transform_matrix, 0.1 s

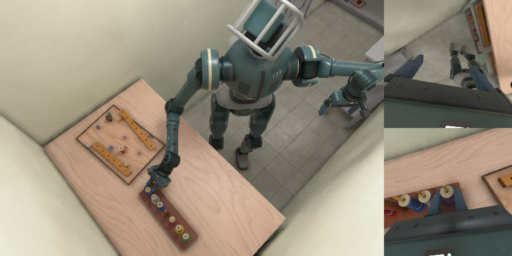R 478 -519 72, 49 -60 -63, -77 -63 0, 26. L 289 279 455, 0 0 -100, 0 -100 0, 110. Base. Camera 828 -302 1421, -45 0 -89, 3 100 -1
right matrix: 0.403 -0.773 0.490 0.478 -0.489 -0.634 -0.599 -0.519 0.774 0.001 -0.634 0.072; gripper: 0.026
left matrix: 1.000 0.001 0.000 0.289 0.001 -1.000 0.002 0.279 0.000 -0.002 -1.000 0.455; gripper: 0.110
base: 0.000 0.000 0.000

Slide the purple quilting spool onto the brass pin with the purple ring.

right matrix: 0.398 -0.773 0.494 0.479 -0.484 -0.634 -0.603 -0.519 0.779 0.001 -0.627 0.072; gripper: 0.036
